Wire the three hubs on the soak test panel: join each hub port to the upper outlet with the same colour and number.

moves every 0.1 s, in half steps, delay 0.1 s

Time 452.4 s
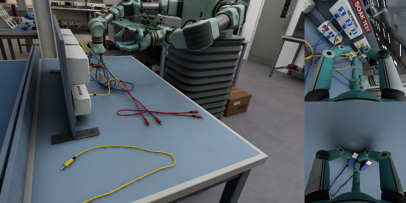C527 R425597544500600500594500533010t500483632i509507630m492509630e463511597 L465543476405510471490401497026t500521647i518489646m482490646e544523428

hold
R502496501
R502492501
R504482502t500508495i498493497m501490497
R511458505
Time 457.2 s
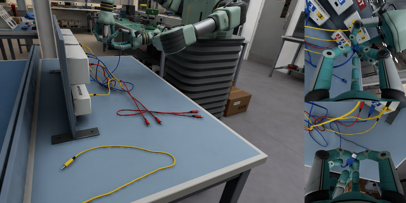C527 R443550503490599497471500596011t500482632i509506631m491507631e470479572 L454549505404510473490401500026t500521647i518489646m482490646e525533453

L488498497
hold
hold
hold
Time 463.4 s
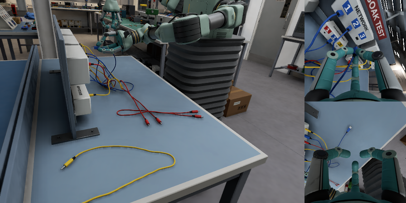C527 R445539550499600500591501542025t500479632i518510633m482510632e471472616 L444549469412524459477403491008t500509645i512493646m488493647e534519436

R507498509 L472508484
L482504490
hold
Lt500490495i480506489m521508487
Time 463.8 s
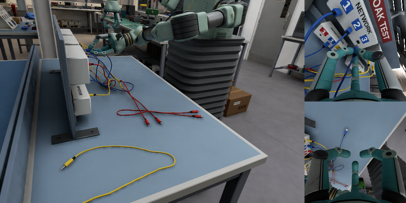C527 R446539553500600500596500529025t500479632i518510633m482510632e472473618 L438551465412524459477403491008t500509645i512493646m488493647e532517437

hold
hold
hold
hold
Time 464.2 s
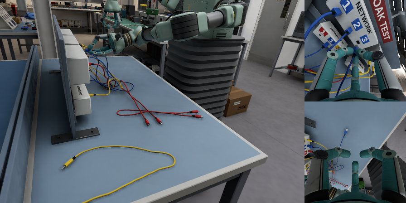C527 R446539553500600500596500529025t500479632i518510633m482510632e472473618 L437552465412524459477403491008t500509645i512493646m488493646e532518437

hold
R503498497
hold
hold
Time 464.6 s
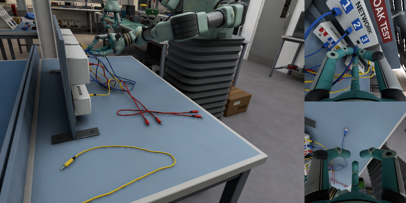C527 R446539553500600500596500529025t500479632i518510633m482510632e472473618 L437552465412525459477403491008t500509645i512493646m488493646e532518437

hold
L493496495
L484496491502500501500
L479496489
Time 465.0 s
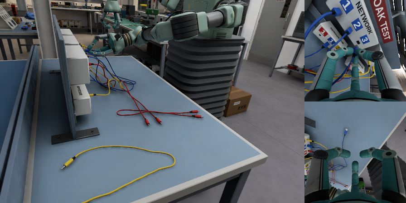C527 R446539552500600500596500529025t500479632i518510633m482510632e472473618 L436552465412525459477403491008t500509645i512493646m488493646e532517437

L479496489
L482496490
L486496492
L490496493500502500500
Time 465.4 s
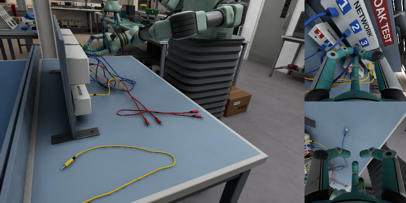C527 R446539552500600500596500529025t500479632i518510633m482510632e472473618 L432552463412525459477403491008t500509645i512493646m488493646e531517438

L492496494
L493496495499504502500
L494496493
L494496493
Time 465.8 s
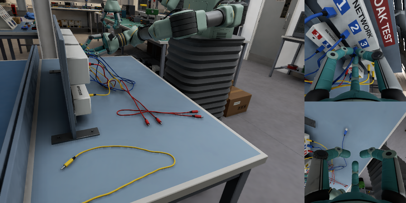C527 R446539552500600500596500529025t500479632i518510633m482510632e472473618 L431552462411524460477403491008t500509645i512493646m488493646e531516439

Lt500492495m522508487
Lt500489494i482511489m519511489
hold
hold
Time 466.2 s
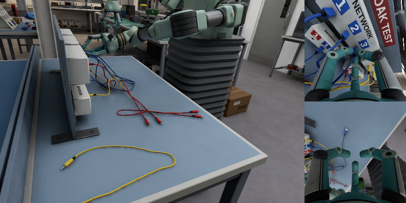C527 R446539552500600500596500529025t500479632i518510633m482510632e472473618 L430552462411524461477403491008t500509645i512493646m488493647e531516438

L495494496
L491492492
L485492489
L481490488
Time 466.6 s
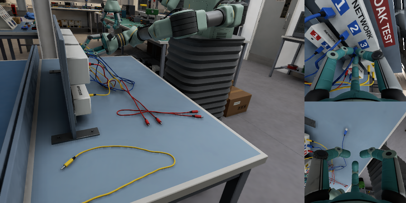C527 R446539552500600500596500529025t500479632i518510633m482510632e472473618 L430552462411524461477403491008t500509645i512493646m488493647e531516439

L481492488
L485492489
hold
R500498500500502500500
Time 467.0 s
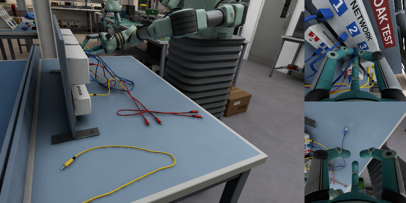C527 R447539552500600500596500529025t500479632i518510633m482510632e472473618 L429551461411525461477403491007t500507644i512493646m488493647e531515439

hold
hold
hold
L496496494
L501498498
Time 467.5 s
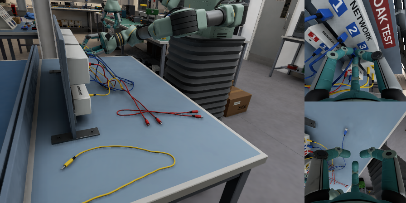C527 R446539553500600500596500529025t500479632i518510633m482510632e472473618 L428551461411525461477403491007t500506644i512493646m488493647e530515439

L504500500
L506500502
L506500502
hold
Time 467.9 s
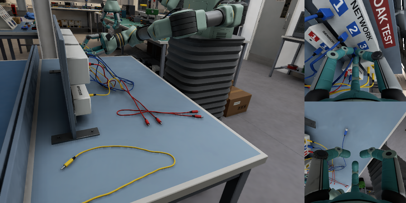C527 R446539552500600500596500529025t500479632i518510633m482510632e472473618 L429551461411524461478403491007t500508645i512494646m488494647e531516439

hold
hold
hold
R500514496500498500500t500505500i496497500m504498500 Lt500492495i484508491m516508490
R496532489500496500500 Lt500500499i492503496m508503495
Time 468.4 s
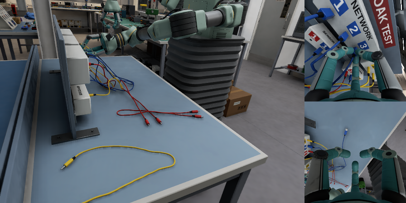C527 R446539552500600500596500529025t500479632i517510633m482510632e472473618 L429552461411524461478403491007t500508645i512494646m488494647e531516439

R490568483500492500500t500505500i496497500m504498500 L506498502t500509501i502497499m498497499
R484594476500488500500t500504500i495498500m504498500 L509496504t500512502i506495501m494495500
R480618470500486500500t500504500i495498500m504498500 L515496506t500512502i506494501m494494501
R479624469500486500500t500504500i495498500m504497500 L523496508t500506501i505495501m495496501
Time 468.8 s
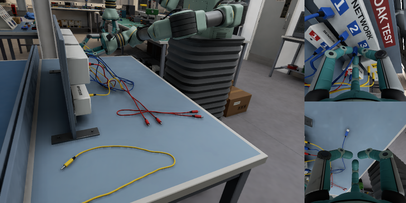C527 R444552549501600500594499534013t500485633i512507633m487508633e469478615 L430552462411524461478403491020t500518646i516492646m485492646e531516439

R479624467499486502500t500504500i497498500m504497500 L539492515t500501500i502498500m498499500
R482616471499488502500t500501499i498498498m502499499 L558482523i500500499e513500486
R485600474499488502500t500503498i494496496m505497497 L576454531498504506500i499501500e522490475
R489580480499492502500t500501500i498499499m502499499 L585430535498510510500e530480465
